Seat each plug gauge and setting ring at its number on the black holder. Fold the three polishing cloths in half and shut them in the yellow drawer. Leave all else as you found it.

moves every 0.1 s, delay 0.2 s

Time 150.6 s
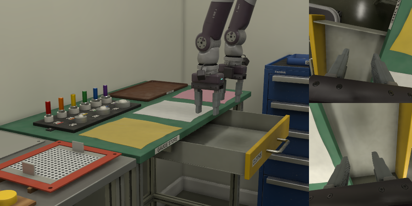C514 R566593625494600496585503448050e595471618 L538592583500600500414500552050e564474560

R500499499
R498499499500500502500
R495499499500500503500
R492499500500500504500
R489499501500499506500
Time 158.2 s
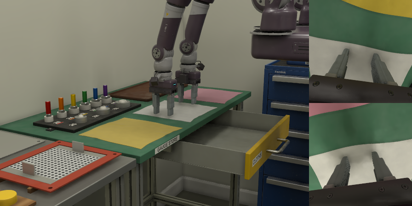C514 R532607675500600500584500446050e558485666 L504606632500600500416500554050e528487611

R500502499 L500503500
R501502499 L501502499
R501502499 L501502499
hold
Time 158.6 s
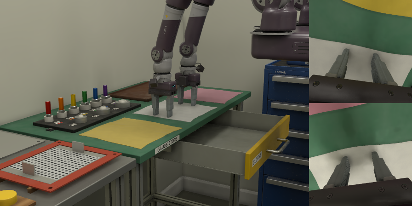C514 R531608675500600500585500447050e558486666 L503607633499600500416499553050e528489611

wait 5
R501502499
R501502499500500500500
hold
R501502499500501500495 L501501499500500500494
hold
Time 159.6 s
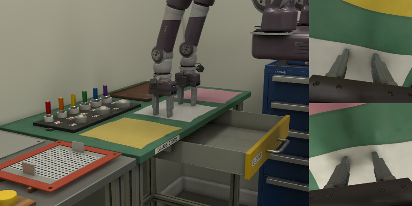C514 R531608675500600500585500447050e557487666 L503607633499600500416499553050e528489611

hold
L501502499
R501501500500500500493 L501502499500500500494
hold
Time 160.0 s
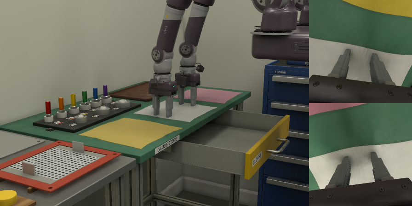C514 R532609675501600500584500446046e557487665 L503607633499600500416499554045e528489611

R500502500
hold
R500502500500500501494 L501501499500500499494
L501502499
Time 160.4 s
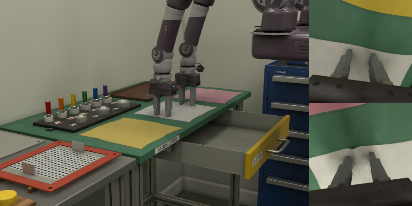C514 R532609675501600500584499446034e557487665 L503607633499600500416499554034e528489611

hold
R501501500
R501501500500500500494 L501502499500500500494
hold
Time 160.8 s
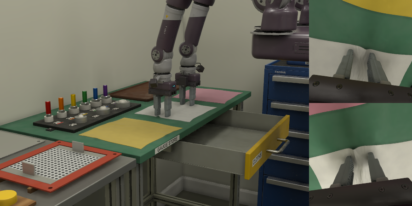C514 R532608675500600500584500446034e558487666 L503607633500600500416499554034e528489611

R500502500
hold
R500502500500500501493 L502501499500500500494
L502502499
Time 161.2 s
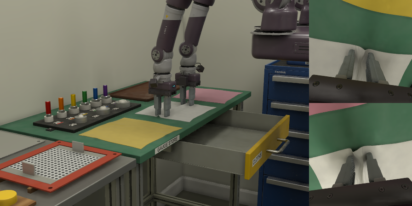C514 R532609675501600500584499446029e557487666 L503607633499600501416499554028e528489611

hold
R500501500500500500500
R500501500500500500494 L501502499499500499494
hold
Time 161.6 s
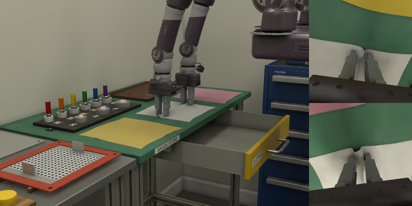C514 R532608675501600500584499446017e558487666 L503607633499600501416499554018e528489611

R501502500
hold
R501502500500500500494 L501502499500500500494
hold
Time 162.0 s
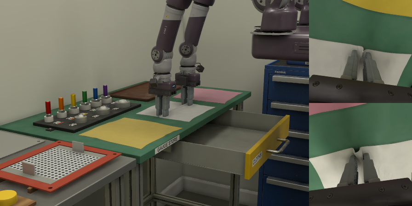C514 R532609675501600500584499446012e558487666 L503607633499600500416499554012e528489611

hold
hold
R501501500500500500496 L502502499500500500496
hold
R501502499
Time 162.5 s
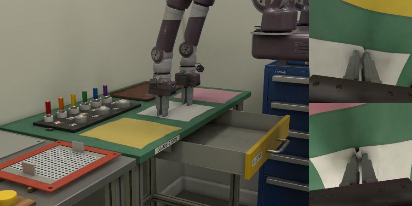C514 R532608675501600500584499446010e558487666 L503607633499600500416499554010e528489611

hold
R501502500500500500495 L502502498500500499495
R501502500500500500495 L502502498500500499495
hold
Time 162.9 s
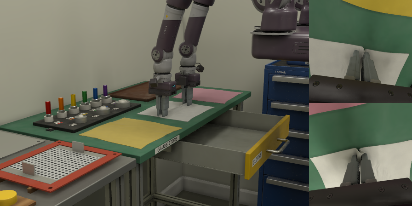C514 R531608675500600500585500447005e557487666 L503607633499600500416499554008e528489611

R502502499
hold
hold
R502502500500500500490
hold
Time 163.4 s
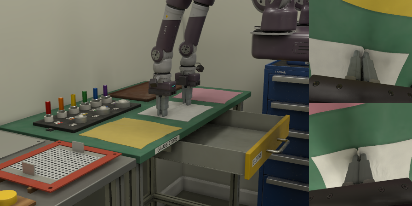C514 R531608675500600500585500447003e557487665 L503607633500600500416499554008e528489611

hold
R502500500 L502499499
R502497500 L502496499
R503492500 L501491499
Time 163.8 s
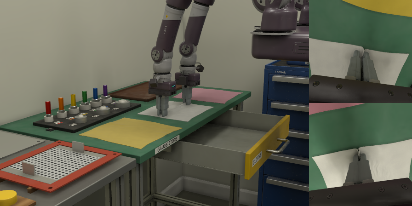C514 R531607675500600500585500447003e558486666 L503607633500600500416500554003e528488611

R503486499 L501485499
R502480499 L501480499
R501478499 L501478499
R500478500 L500478499
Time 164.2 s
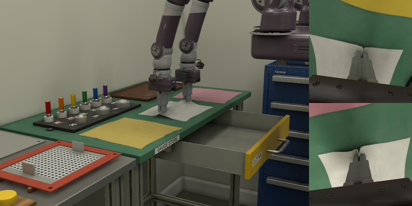C514 R532602675500600500585500447003e559481665 L503601633500600500416500554003e528483610

R501478500 L500478499
R501478500 L500478500
R501478500 L501478500
R501478500 L501478499
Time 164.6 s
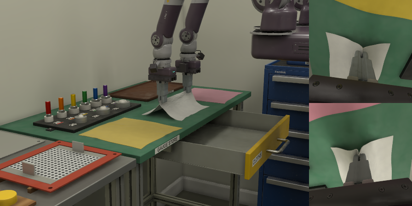C514 R531592675500600500585500447003e561472664 L503590633500600500416500554003e530475608

R501478500 L501478499
R500478500 L501478499
R501479499 L500479500
R501481499 L500481500
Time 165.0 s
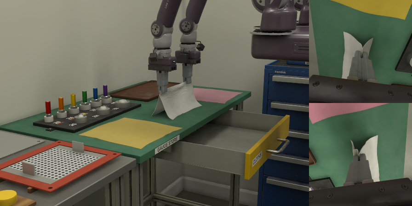C514 R531582675500600500585500447003e564465663 L503581633500600500416500554003e532467607

R501483500 L501483500
R501487500 L501487500
R501492500 L501492499
R501496500 L501496499
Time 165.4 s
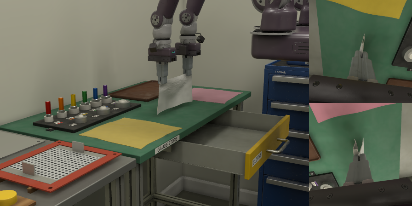C514 R531576675500600500585500447003e566459662 L503575633500600500416500554003e534462605

R500498500
hold
hold
hold
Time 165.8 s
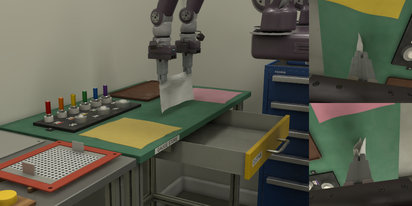C514 R531575675500600500585500447003e567459662 L503574633500600500416500554003e534461605

hold
hold
hold
hold
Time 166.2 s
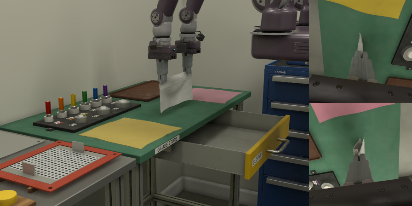C514 R531575675500600500585500447003e567459662 L503574633500600500416500554003e534461605

hold
hold
hold
hold
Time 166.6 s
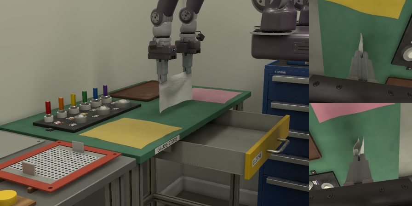C514 R531575675500600500585500447003e567459662 L503574633500600500416500554003e534461605

hold
hold
hold
hold
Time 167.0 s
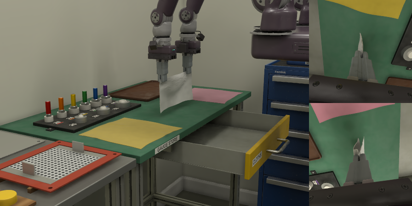C514 R531575675500600500585500447003e567459662 L503574633500600500416500554003e534461605

B497502500
B488507500
B476514500
B465520500
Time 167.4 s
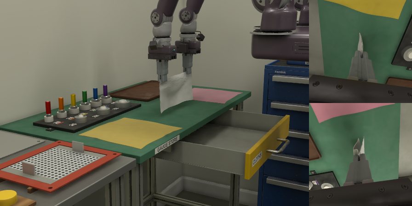C514 R532576674501600499585499447003e568458660 L504575632500600500416500554003e535461603

B456525500
B451528500
B448530500
B450528500
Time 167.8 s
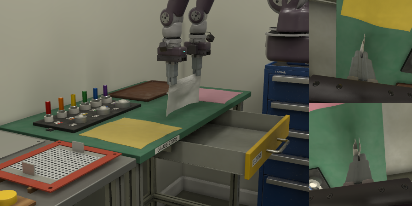C514 R543575654500600500585500447003e578458642 L515574612500600500416500554003e546461584

B456525500
B464521501
B474515501
B487507500
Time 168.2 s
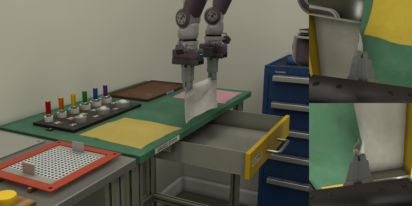C514 R554575634500600500585500447003e589459622 L525574592500600500416500554003e556461564

hold
hold
hold
hold
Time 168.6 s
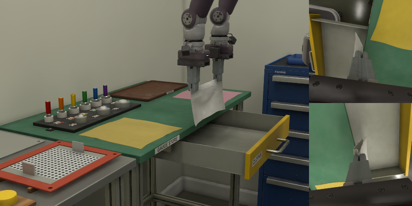C514 R555576632500600500585499447003e591459619 L527574590500600500416500554003e558461561

hold
hold
hold
hold
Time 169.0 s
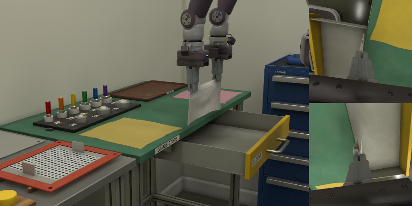C514 R555575631500600500585500447003e591458619 L527574589500600500416500554003e558461561

R500500501 L500500501
hold
hold
hold
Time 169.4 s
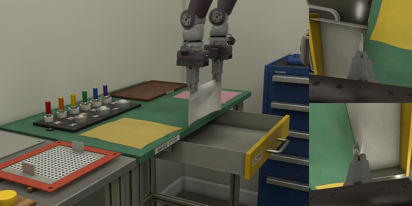C514 R555575631500600500585500447003e591459619 L527574590500600500416500554003e558461561

hold
hold
hold
hold
